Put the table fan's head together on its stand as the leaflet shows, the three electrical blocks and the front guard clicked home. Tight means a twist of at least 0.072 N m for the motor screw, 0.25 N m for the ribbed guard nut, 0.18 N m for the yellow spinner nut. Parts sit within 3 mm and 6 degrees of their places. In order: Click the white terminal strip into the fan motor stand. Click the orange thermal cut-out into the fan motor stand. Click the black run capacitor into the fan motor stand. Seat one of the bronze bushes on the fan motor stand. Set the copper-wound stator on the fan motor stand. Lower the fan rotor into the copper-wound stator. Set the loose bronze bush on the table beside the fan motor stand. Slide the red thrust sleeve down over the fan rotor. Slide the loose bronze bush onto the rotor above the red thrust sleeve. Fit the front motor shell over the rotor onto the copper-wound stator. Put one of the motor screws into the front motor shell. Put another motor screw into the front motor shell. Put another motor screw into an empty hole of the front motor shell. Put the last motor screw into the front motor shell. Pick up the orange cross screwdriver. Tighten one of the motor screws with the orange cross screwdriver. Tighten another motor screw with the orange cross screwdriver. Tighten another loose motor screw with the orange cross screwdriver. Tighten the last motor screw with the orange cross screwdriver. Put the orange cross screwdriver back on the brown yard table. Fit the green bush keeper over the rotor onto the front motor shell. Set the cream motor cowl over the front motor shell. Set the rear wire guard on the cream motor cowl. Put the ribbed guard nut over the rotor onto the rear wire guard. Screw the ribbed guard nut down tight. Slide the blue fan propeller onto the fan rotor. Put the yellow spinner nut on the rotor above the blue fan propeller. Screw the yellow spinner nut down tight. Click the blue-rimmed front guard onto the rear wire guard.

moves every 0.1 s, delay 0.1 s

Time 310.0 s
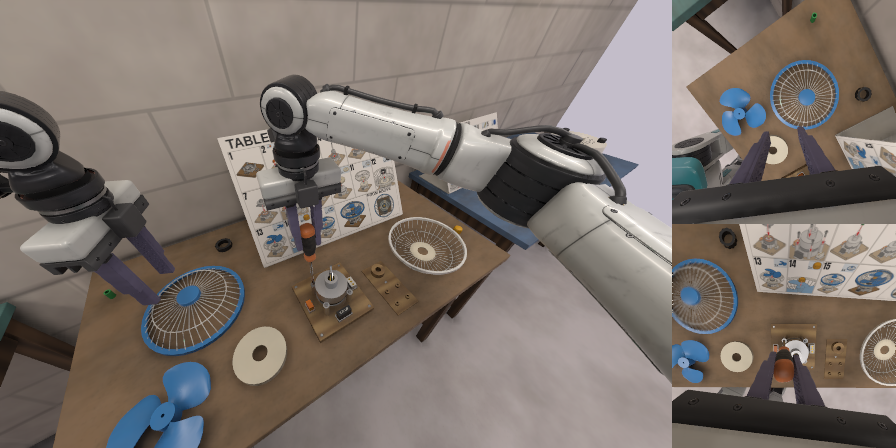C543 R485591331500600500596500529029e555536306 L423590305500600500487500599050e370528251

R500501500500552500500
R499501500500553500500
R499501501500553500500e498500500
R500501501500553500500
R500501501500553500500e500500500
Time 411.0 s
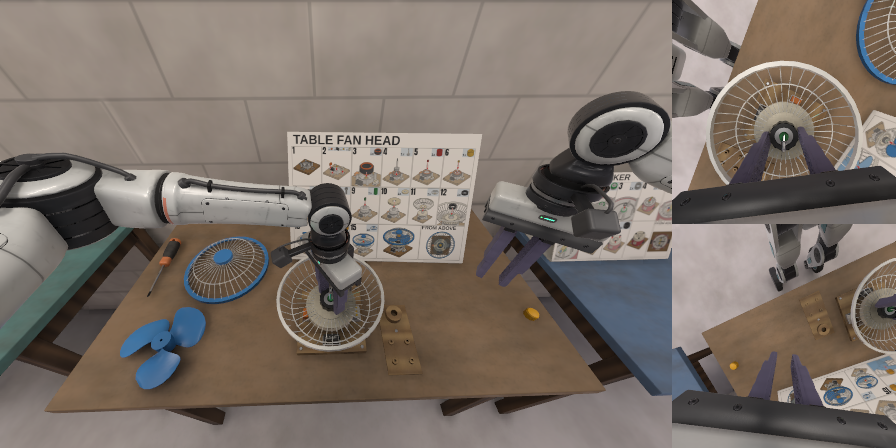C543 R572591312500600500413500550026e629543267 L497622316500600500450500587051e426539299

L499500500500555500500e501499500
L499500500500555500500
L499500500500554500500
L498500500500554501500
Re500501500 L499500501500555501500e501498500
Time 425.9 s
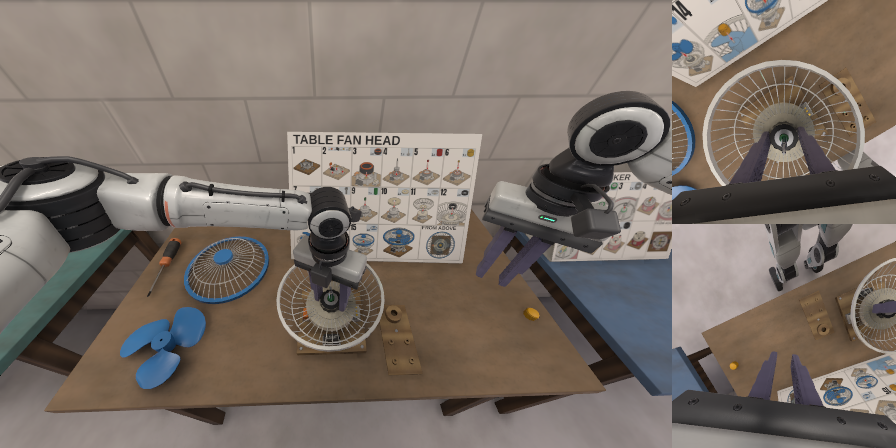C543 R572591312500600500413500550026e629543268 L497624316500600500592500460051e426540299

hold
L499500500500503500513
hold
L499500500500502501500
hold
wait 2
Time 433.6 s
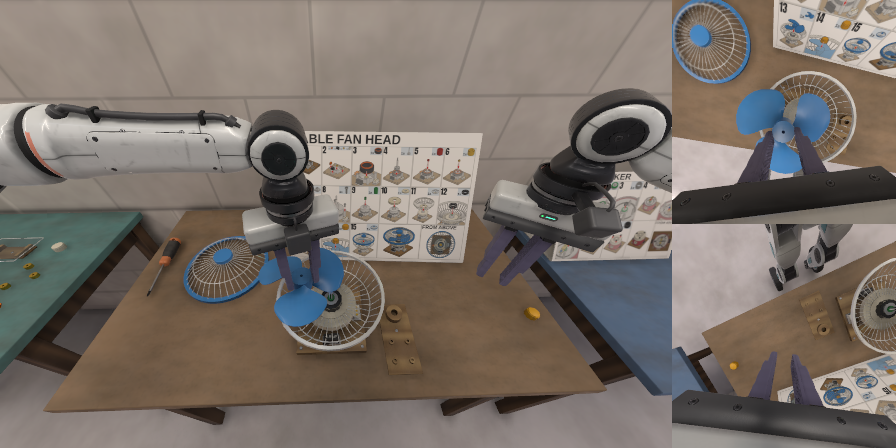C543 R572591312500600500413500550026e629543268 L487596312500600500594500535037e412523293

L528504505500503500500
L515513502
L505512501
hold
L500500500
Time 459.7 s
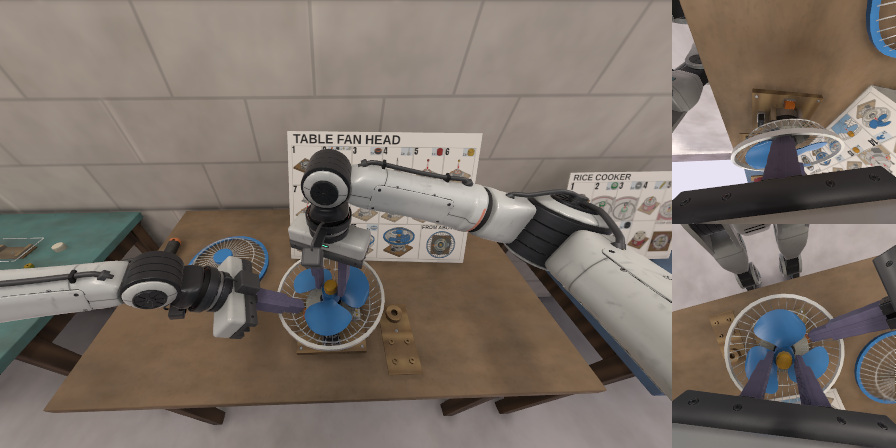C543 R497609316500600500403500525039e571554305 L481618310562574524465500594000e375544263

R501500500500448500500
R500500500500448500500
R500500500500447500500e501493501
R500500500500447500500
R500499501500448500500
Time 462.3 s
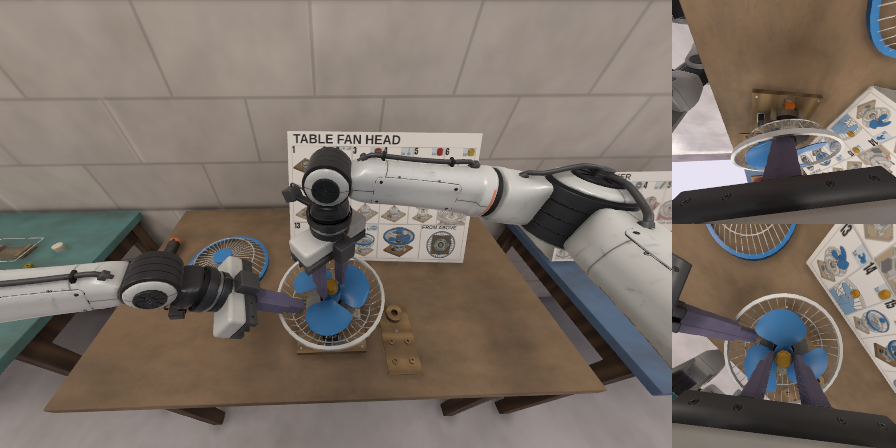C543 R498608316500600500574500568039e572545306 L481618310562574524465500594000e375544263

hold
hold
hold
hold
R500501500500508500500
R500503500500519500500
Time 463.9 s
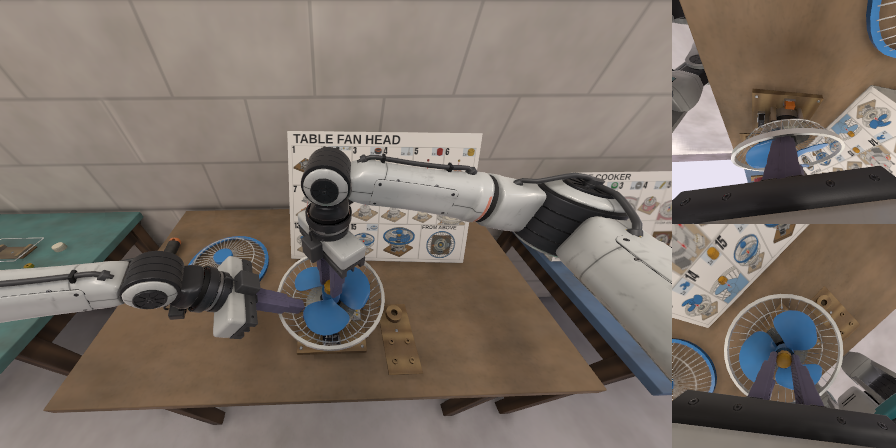C543 R497608316500600500553500415027e572548306 L481618310562574524465500594000e375544263

R501503500500554500500
R501503500500553500500
R501503500500553500500
R501503500500553499500
R501503500500553499500e498502500
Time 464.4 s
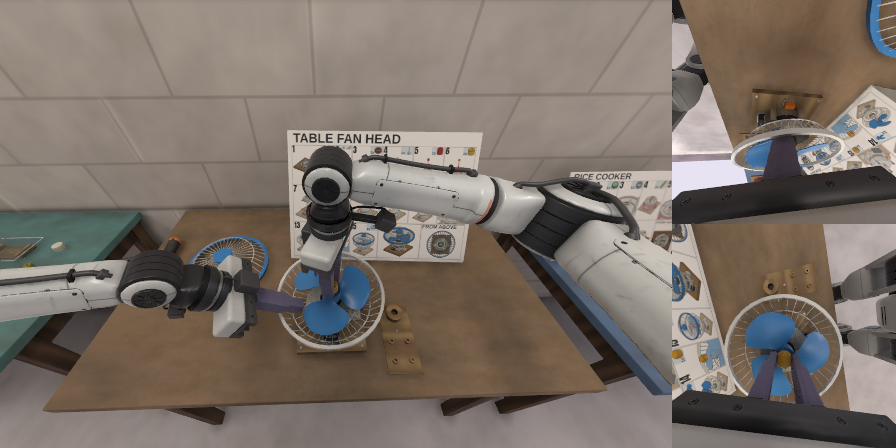C543 R498608316499600500458500409027e572550306 L481618310562574524465500594000e375544263

R501503500500554500500
R501503500500554500500
R501503500499553500500
R501503500499553499500
R501503500499553499500
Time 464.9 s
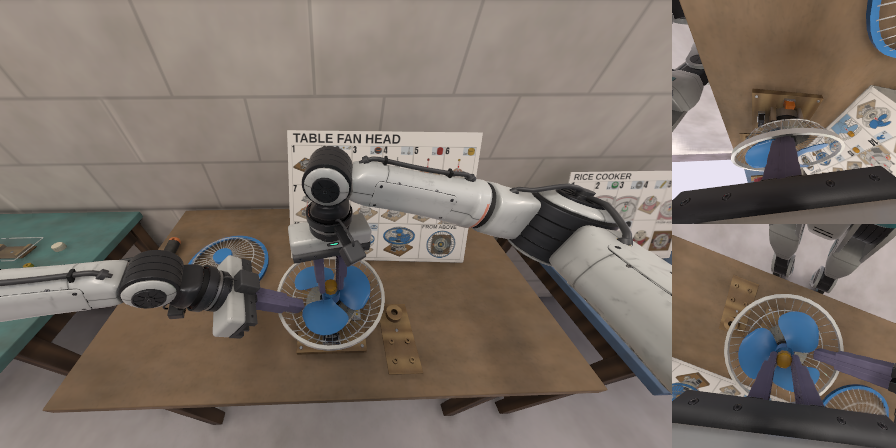C543 R497608316499600500401499485027e571552305 L481618310562574524465500594000e375544263

R501503500500553500500e499504499
R501503499500553500500
R501503500499554500500
R500503500499554500500
R500503499499553499500
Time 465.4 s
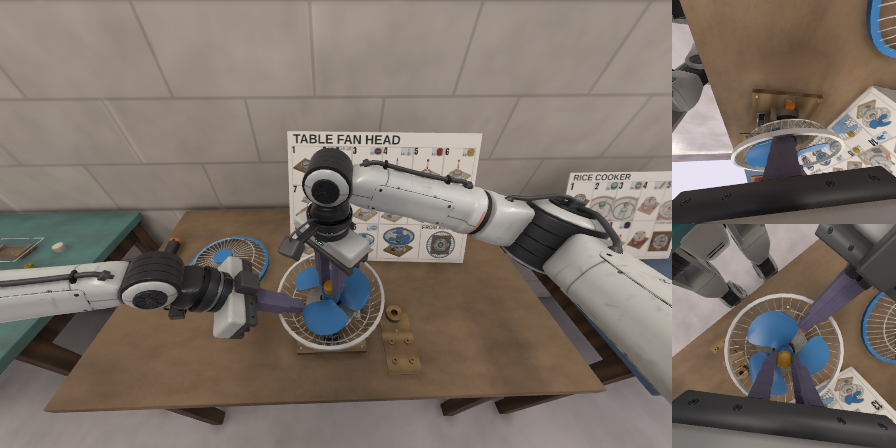C543 R498609317499600500434500575027e571555305 L481618310562574524465500594000e375544263

R500503499500549500512e498505499
R501503499500531500500
R501503500499512500500
hold
R499500500500497500500
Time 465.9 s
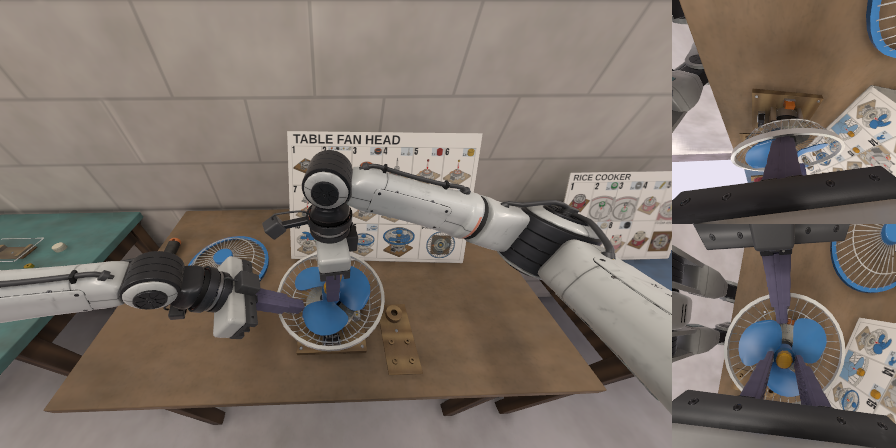C543 R498609316500600500485500599039e570558304 L481618310562574524465500594000e375544263

R499499500500478500500
R500499500500458500500
R500500500500449500500
R500500500500448500500
R500500500500448500500
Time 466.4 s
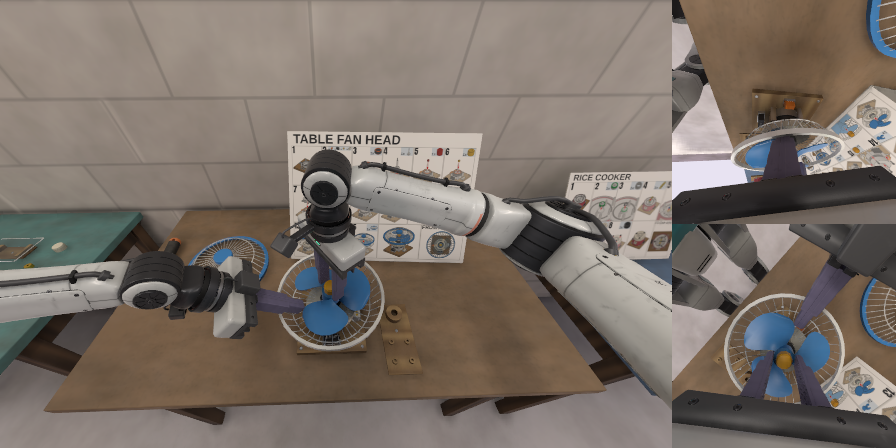C543 R497609316500600500424500565039e570556305 L481618310562574524465500594000e375544263

R501500500500448500500e501491502
R501500500500448500500
R500500500500448500500
R500499500500448500500
R500500500500448500500
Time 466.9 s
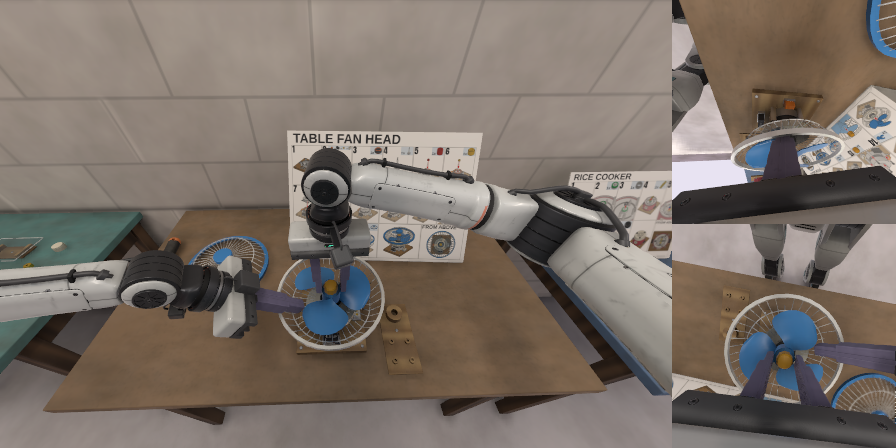C543 R498609316500600500404500473039e571552305 L481618310562574524465500594000e375544263

R500500500500448500500
R500500500500448500500e500493501
R500500500500448500500
R500500501500448500500
R500500500500448500500
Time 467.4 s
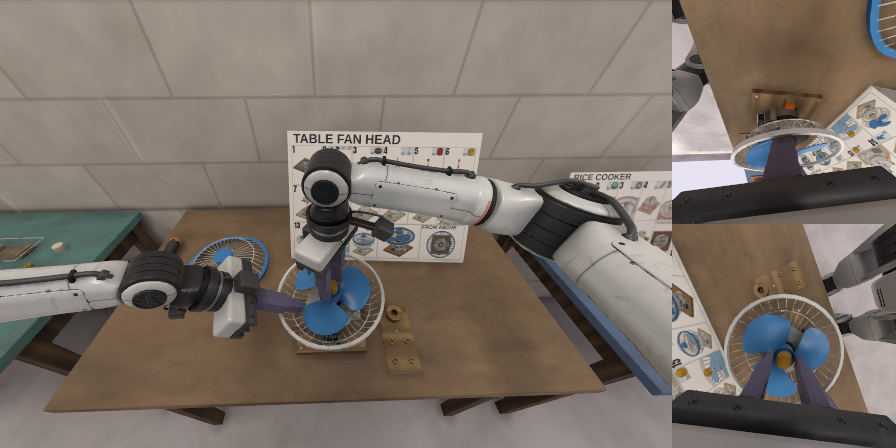C543 R498609316500600500460500408039e571550306 L481618310562574524465500594000e375544263

R500499500500448500500
R500499500500448500500
R500500500500448500500e500492501
R500500500500448500500
R500500500500448500500
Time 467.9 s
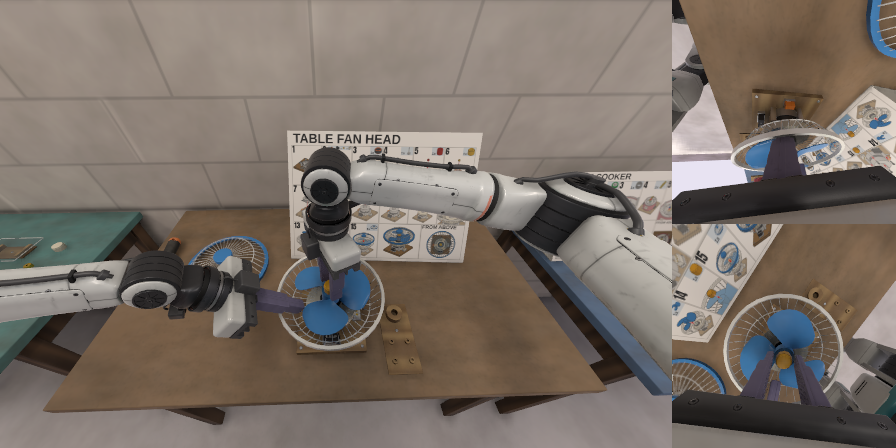C543 R498609316500600500554500416039e572548306 L481618310562574524465500594000e375544263

R500499500500448500500
R500499500500448500500
R500500500500448500500
R500500500500448501500
R500500500500448501500e502495500
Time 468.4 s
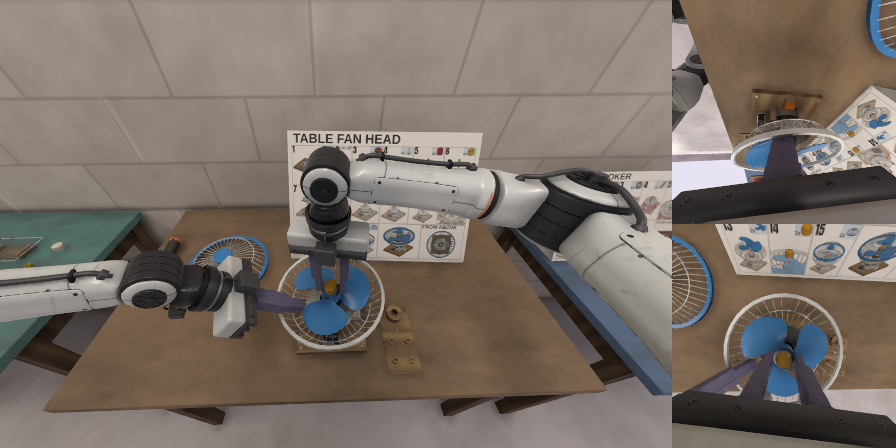C543 R498608316500600500600500508039e572547306 L481618310562574524465500594000e375544263

R500500500500448500500
R500500500500448500500
R500500500500451500500
R500500500500469500500
hold
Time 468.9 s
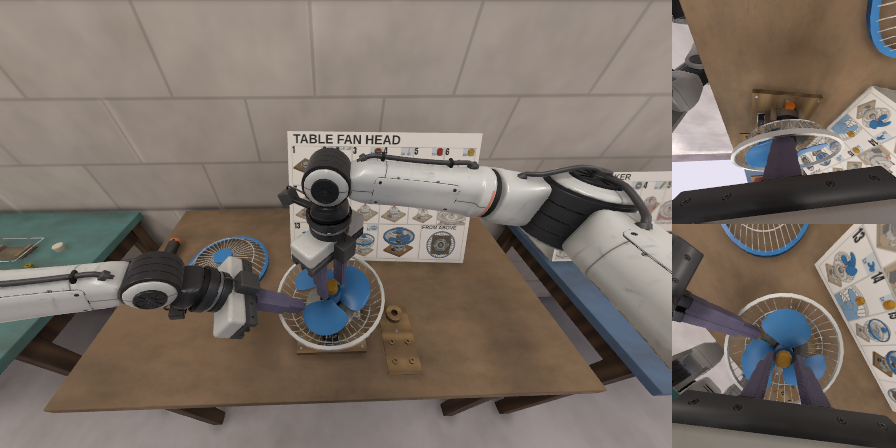C543 R498609316500600500562500578039e572546306 L481618310562574524465500594000e375544263

hold
R500500500500500500461
hold
hold
hold
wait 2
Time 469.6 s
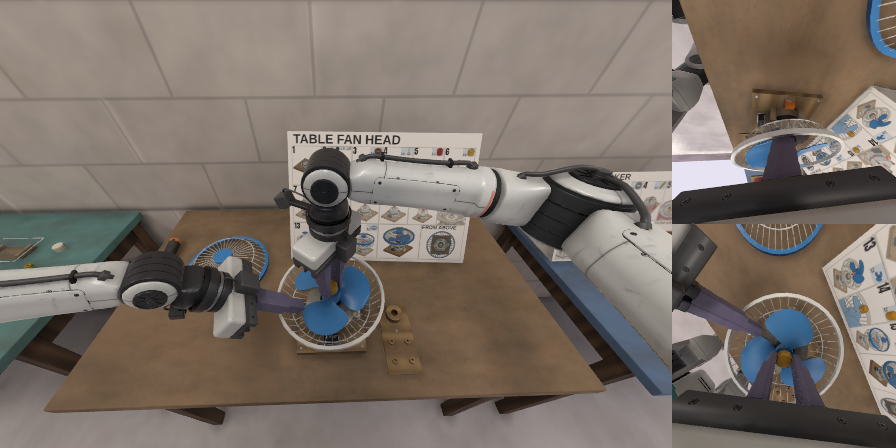C543 R498609316500600500559500581027e572546306 L481618310562574524465500594000e375544263

hold
hold
R500501501500509500500
R500502501500519500500
R500503500500534500500
R500503500500547500500e500501500
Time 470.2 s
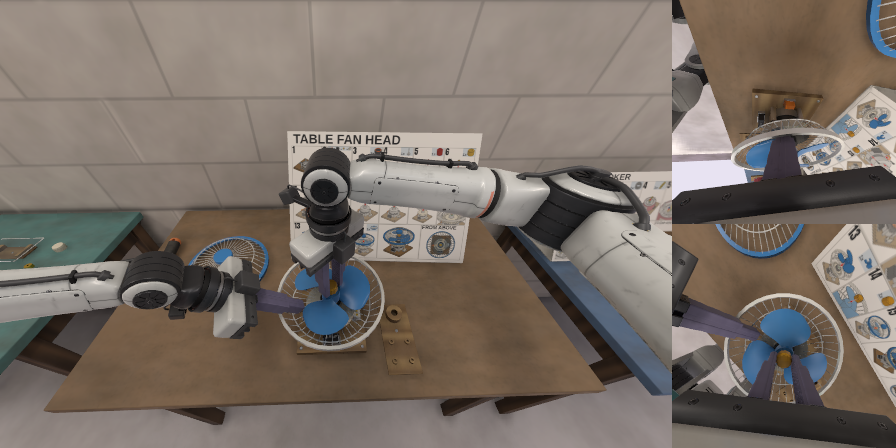C543 R497609316500600500579500561027e572546306 L481618310562574524465500594000e375544263

R500503500500554500500
R500503500500555500500
R501503500500555500500
R501503500500555500500
R501503500500555500500e500501500
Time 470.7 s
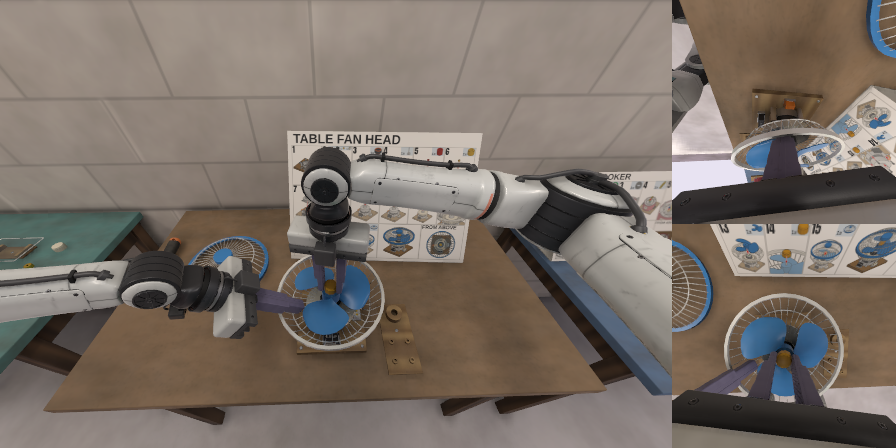C543 R497609316500600500597500475027e572547306 L481618310562574524465500594000e375544263

R501503500500555499500
R501503500500556499500
R501503500500556499500
R501503500500555499500
R501503500500555499500
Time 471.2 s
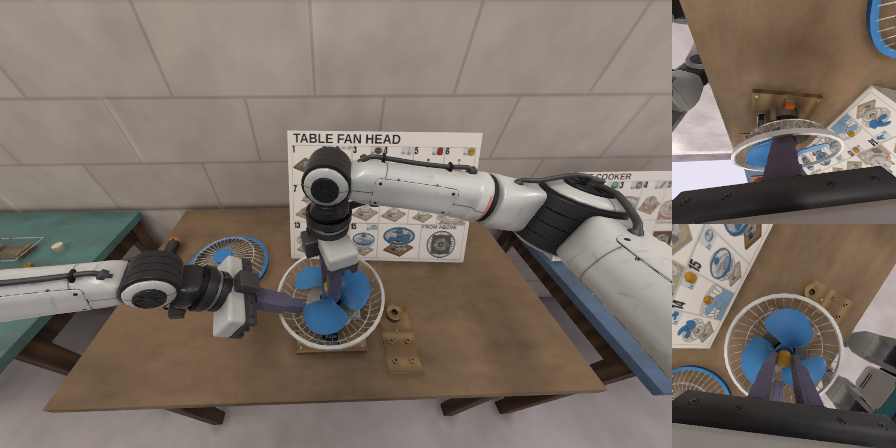C543 R497608316500600500528500404027e572548306 L481618310562574524465500594000e375544263

R501503500500555500500
R502503500500555500500e501504499
R502503500500555499500
R501503500499555499500
R501503499499555499500
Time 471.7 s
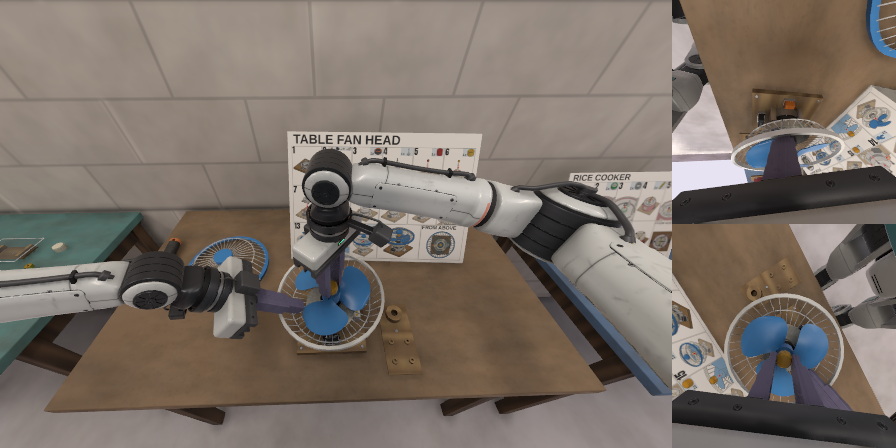C543 R497609317499600500432500426027e572551305 L481619310562574524465500594000e375544263

R501503499500556499500e498503500
R501503499500555500500
R501503499499555500500
R501503499499555500500
R500503499499555500500
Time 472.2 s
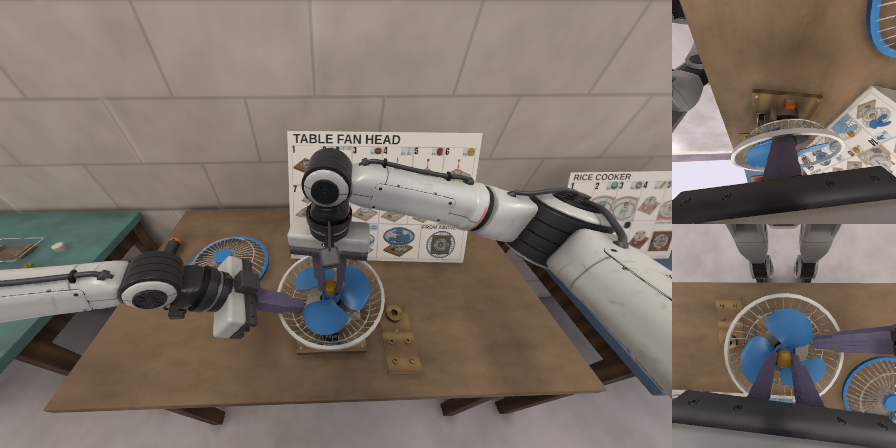C543 R497609316500600500405500530027e571554305 L481618310562574524465500594000e375544263

R500503499499555500500e501504499
R500503499499555500500e502493501
R500503499499555500500
R500503499500552500512
R500503500500533500500
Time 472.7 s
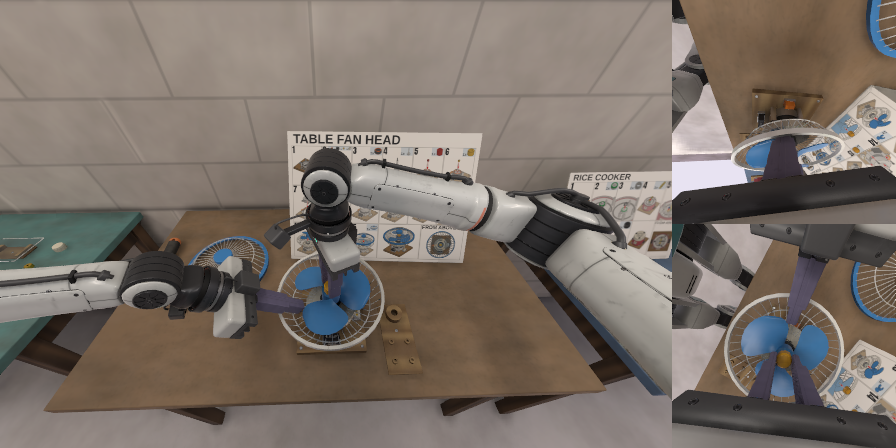C543 R498609316500600500466500594027e571554305 L481618310562574524465500594000e375544263

hold
hold
R500500499500497500500
R500500499500478500500e502494501
R500500500500458500500
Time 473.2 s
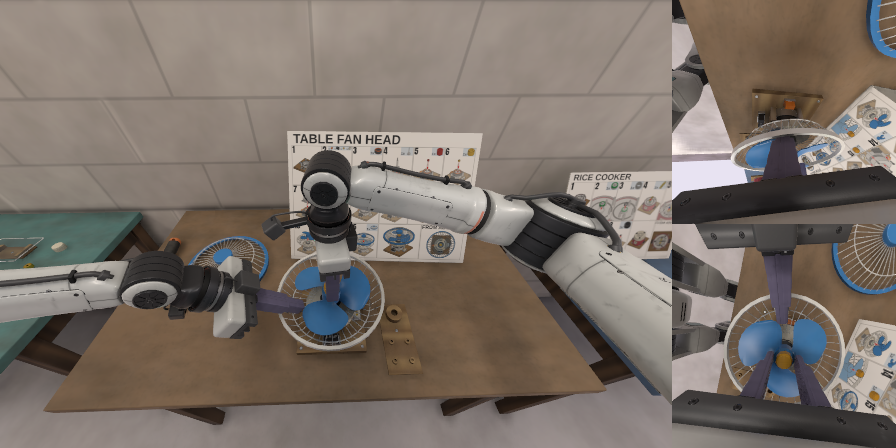C543 R497609316500600500479500598039e570555305 L481618310562574524465500594000e375544263

R500499500500449500500
R500499500500447500500
R501500500500447500500
R501500500499447500500
R500500500499447500500e500493501
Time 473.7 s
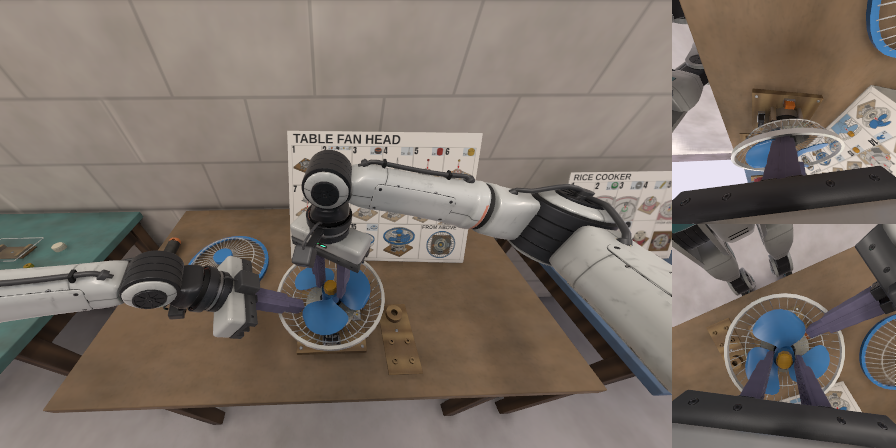C543 R498609316500600500404500529039e571552305 L481618310562574524465500594000e375544263

R500500500500447500500
R500499501501447500500
R500500500500447500500
R500500500500447500500
R500500500500447500500
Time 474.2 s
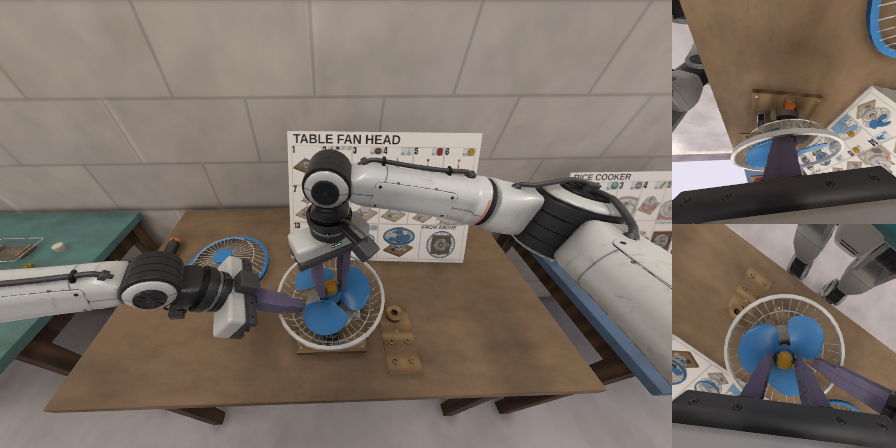C543 R498609316500600500417500443039e572550306 L481618310562574524465500594000e375544263

R500499500500447500500e499493501
R500499500500447500500
R500500500500447500500
R500500500500447500500
R500500500500447500500
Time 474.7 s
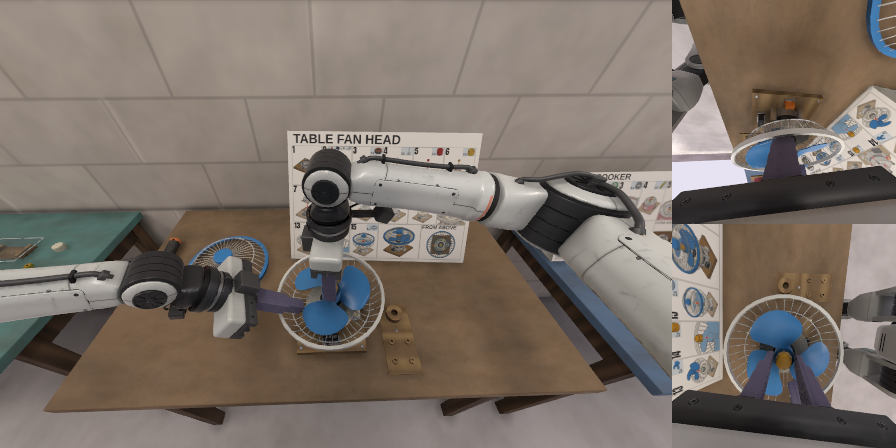C543 R498609316500600500503500400039e572548306 L481618310562574524465500594000e375544263

R500500500500447500500e502496500
R500500500500447500500
R500500501500448500500
R499500500500448500500
R500499500500447501500e502496500
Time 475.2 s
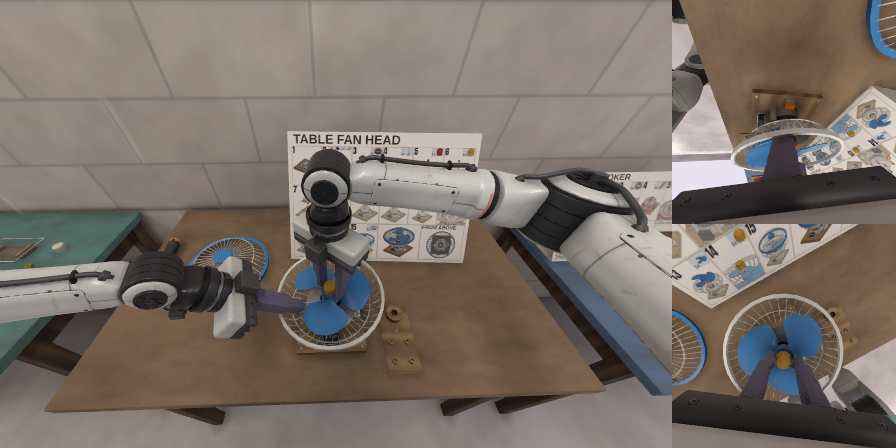C543 R498609316500600500590499456039e571546306 L481618310562574524465500594000e375544263

R500499500500447501500
R500500500501447500500
R500500500500447500500
R500500500500447500500
R500500500500447500500e501497500
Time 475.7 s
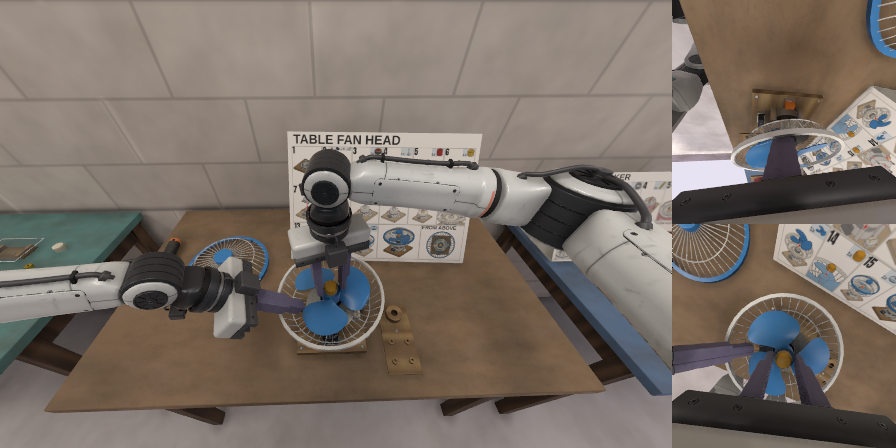C543 R498609316500600500585500552039e572545306 L481619310562574524465500594000e375545263

R500500500500451500500
R500499500500469500500
R500500500
hold
R500500500500500500461
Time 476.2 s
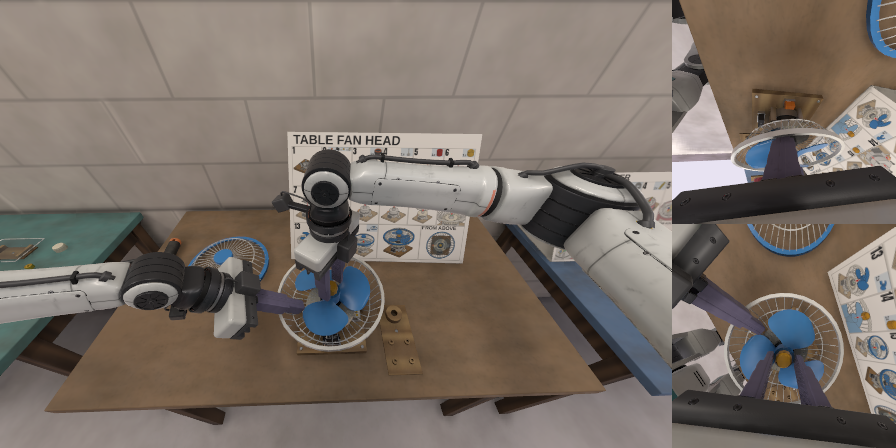C543 R498609316500600500552500586039e572545306 L481619310562574524465500594000e375545263

hold
hold
hold
hold
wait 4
R500502500500508500500
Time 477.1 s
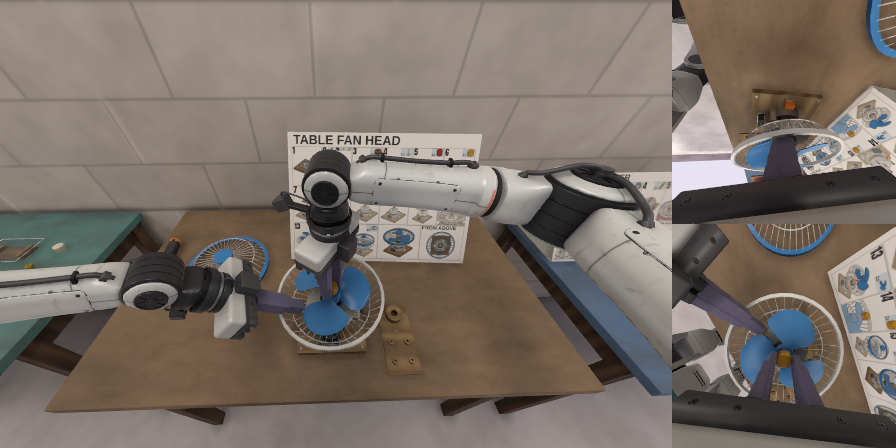C543 R498609316500600500552500585027e572545306 L481619310562574524465500594000e375545263

R500503500500519500500
R500503500500534500500
R500503500500548500500e501501500
R500503500500554500500
R500503500500555500500
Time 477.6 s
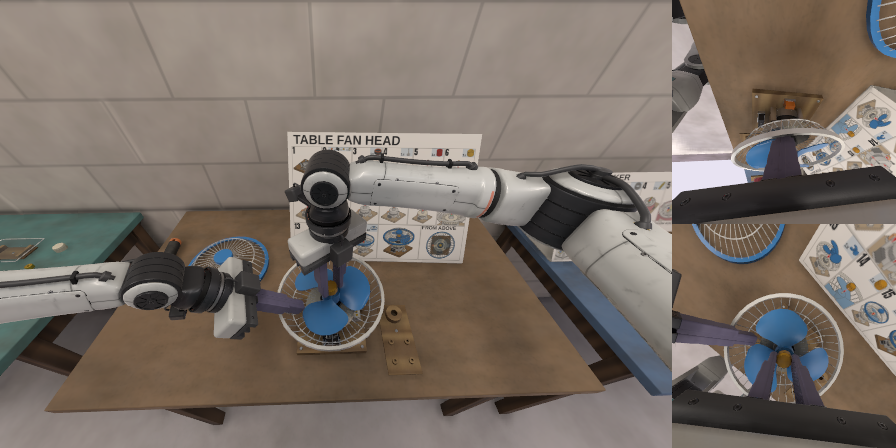C543 R497609316500600500585500552027e572545306 L481619310562574524465500594000e375545263

R501503501500555501500
R501503501500555501500e501501500
R501503501500556500500
R500503500500556500500
R500503500500555500500
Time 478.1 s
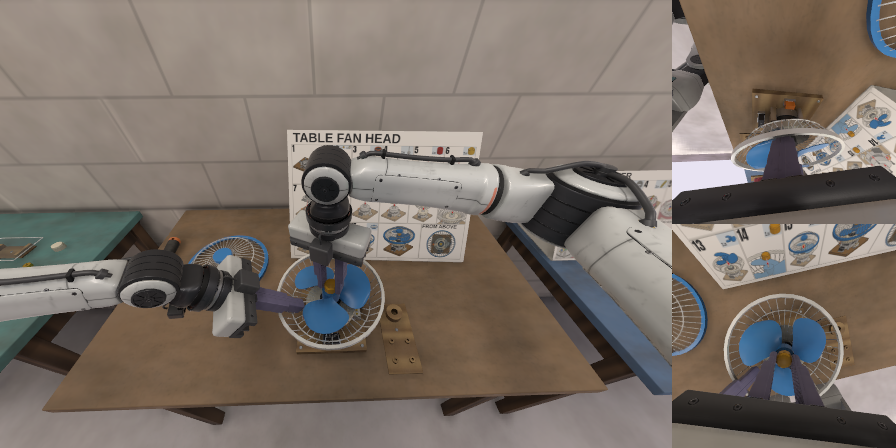C543 R498608316500600500584500445027e572545306 L481617310562574524465500594000e375544263

R501503500500555500500
R501503500500555500500
R501503500500555500500
R501503500500556500500e498501500
R501503500500556500500
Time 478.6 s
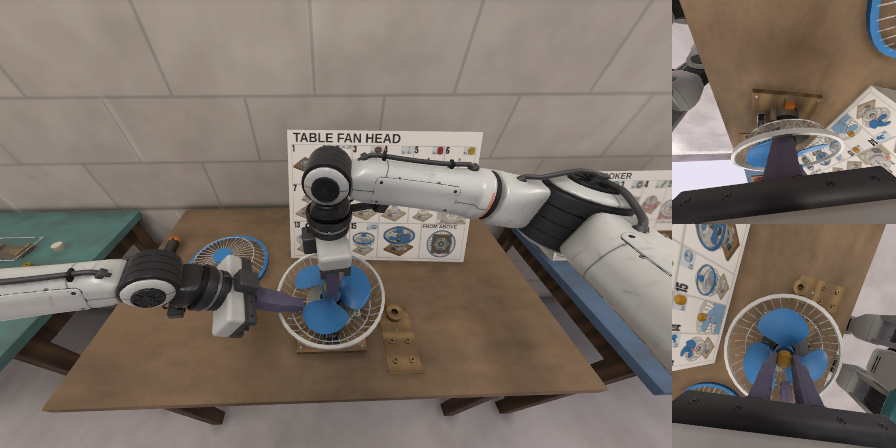C543 R497608316500600500507500400027e572547306 L481617310562574524465500594000e375544263

R501503500499555500500
R501503500499555500500
R501503500499555499500
R500503500500555499500
R501503500500556499500e500504499
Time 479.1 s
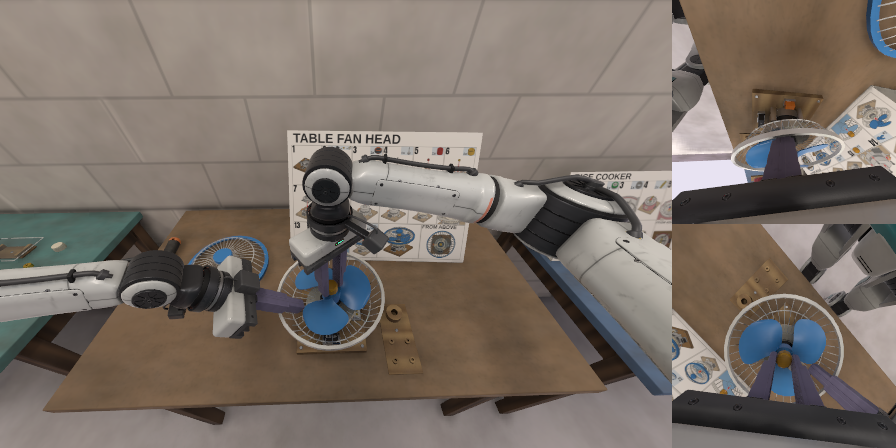C543 R497608316500600500413500451027e571550306 L481618310562574524465500594000e375544263

R501503500500556500500
R501503500500555500500
R501503500500555500500e499504500
R501503500499556500500
R501503501499552500512
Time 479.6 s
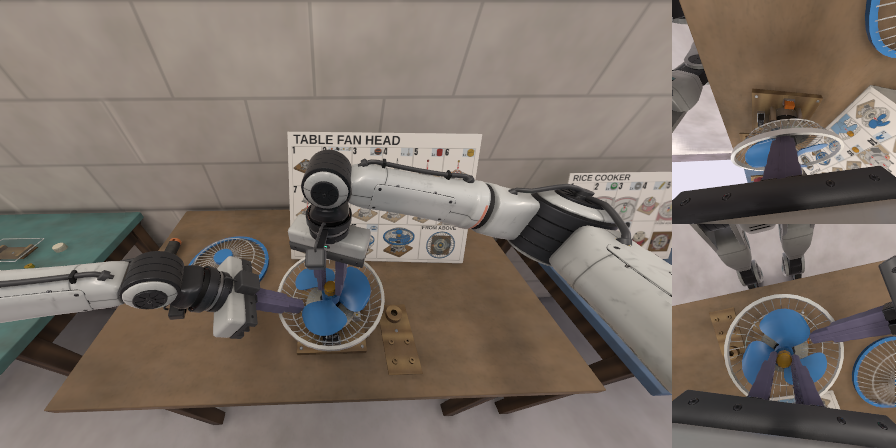C543 R497609316500600500408500539027e571552305 L481618310562574524465499594000e375544263

R501503501500534500500
R500503501
hold
R500501501500498500500
R500499500500480500500
